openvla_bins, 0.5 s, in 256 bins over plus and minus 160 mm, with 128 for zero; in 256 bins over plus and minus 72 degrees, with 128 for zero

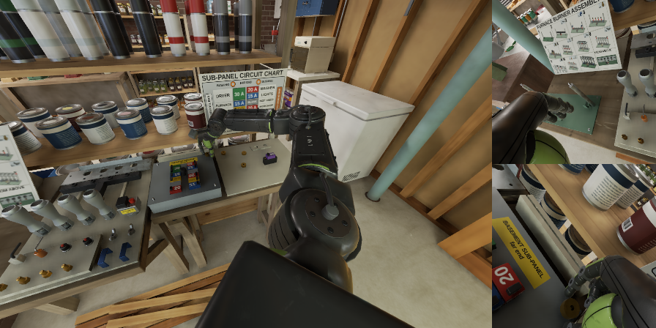R -178 -49 758, -1 77 64, -68 -47 56, 14, tips 7 26 125, 24 67 126, 7 44 72, -10 42 64, -21 40 57. L -550 124 182, 0 77 64, 88 31 -37, 96, tips 15 12 123, 21 -106 124, 4 -106 125, -13 -107 122, -28 -104 102. Base. Head -61 40. Camera 1358, 0 -77 -64

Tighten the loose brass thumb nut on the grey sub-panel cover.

128 128 128 128 128 128 0 137 143 126 123 113 124 128 128 128 128 128 128 128 128 128 128 128 128 128 128 128 255 128 128 128 128 128 128 128 128 128 128 128 128 128 128 128 128 128 128 128 128
